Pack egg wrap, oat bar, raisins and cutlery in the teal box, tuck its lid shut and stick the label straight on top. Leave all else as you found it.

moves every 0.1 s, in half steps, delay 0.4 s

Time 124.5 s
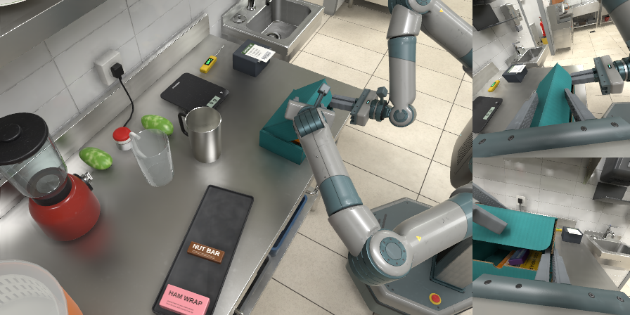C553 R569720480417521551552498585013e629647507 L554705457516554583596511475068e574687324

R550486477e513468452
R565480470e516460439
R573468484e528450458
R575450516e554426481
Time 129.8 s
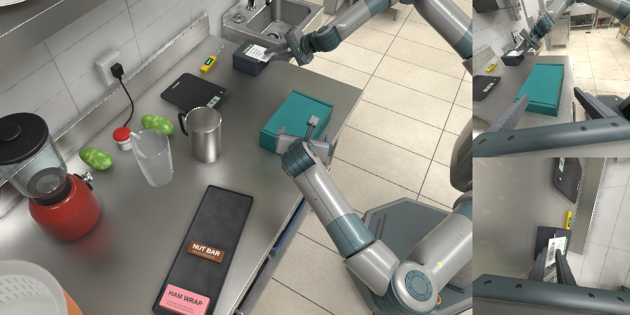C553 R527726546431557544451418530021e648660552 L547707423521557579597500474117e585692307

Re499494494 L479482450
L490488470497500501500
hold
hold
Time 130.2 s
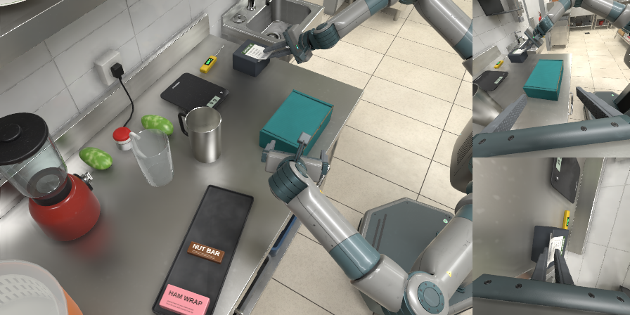C553 R527723547431557543451418530015e648659552 L540702408521557580597500474128e588692304

R502498501500500500485
hold
L503498502
hold
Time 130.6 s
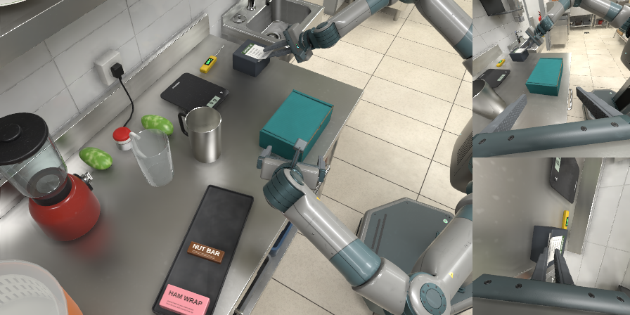C553 R527723547430557543451418530015e648658552 L538701403521557579597500474128e588692304

hold
hold
hold
hold
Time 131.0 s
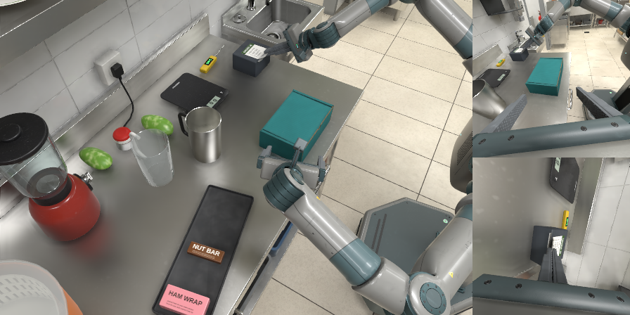C553 R527722547431557543451418530000e648658551 L538701403521558579597500474128e588692304

R505496503
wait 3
R502476504
R499450506501500503500
R500414504503500507500
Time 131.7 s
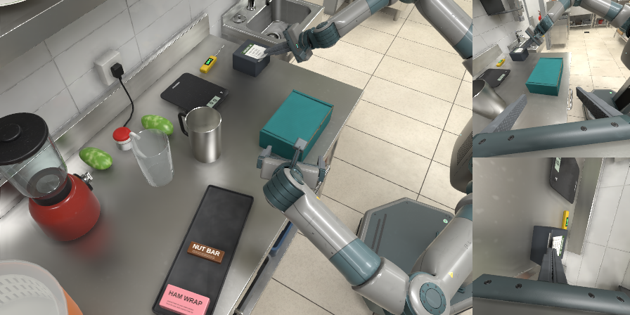C553 R527722547430557543451418530000e648658552 L538701403521558579597500474128e588692304

R505390496505500510500e517456487
R516392463506500513500e516448477
R528412428509500512500
R537448394505500510500
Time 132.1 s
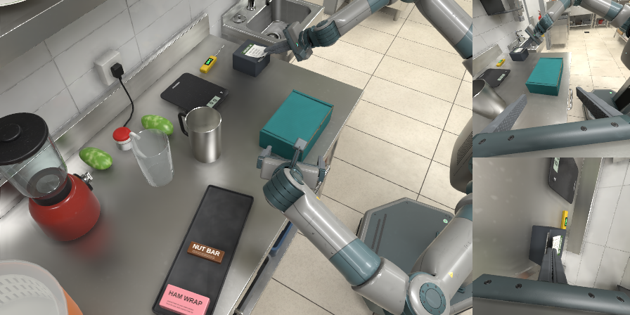C553 R526718547430557544452418530000e649656551 L538701403521558579597500474128e588692304

R541478375505502508500
R543496365e472470438
R543504362502502504500e466472430
R544506360502500504500e464472421
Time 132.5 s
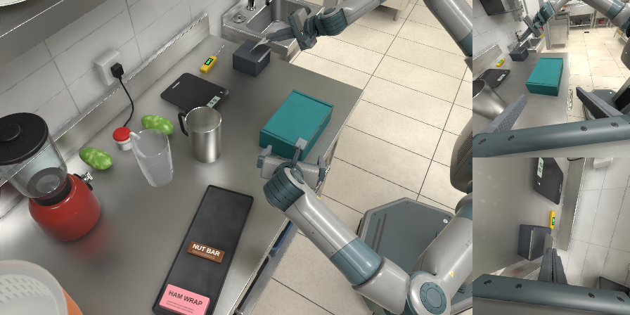C553 R529703541427551545457414527000e652647547 L538701403521558579597500474128e588692304

R545506358502500504500
R546508360
R545506361502500504500
R544506360
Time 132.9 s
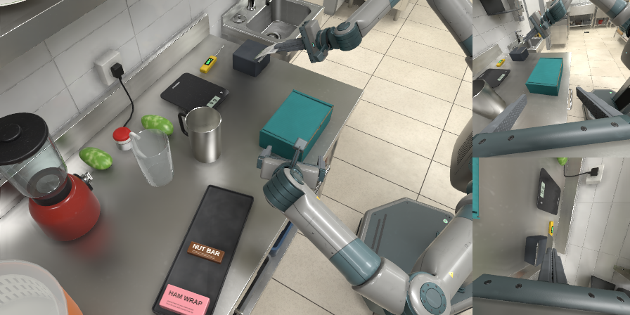C553 R535701519425547547460412525000e648642537 L538701403521558579597500474128e588692304

R544508360502500504500e463486393
R544508360e464488386
R543508365502502504500
R540504377
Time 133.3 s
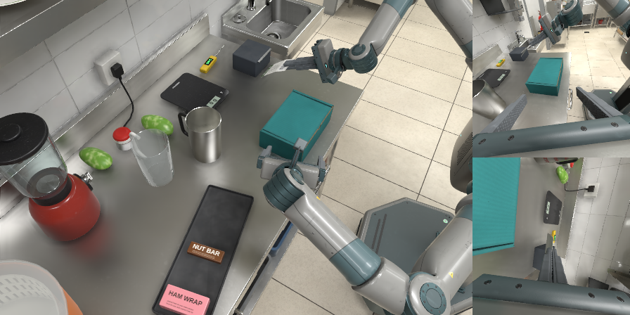C553 R542703496424545547462411524000e642639523 L538701403521558579597500474128e588692304

R534504394
R527502418502500501500
R521502443
R514500466
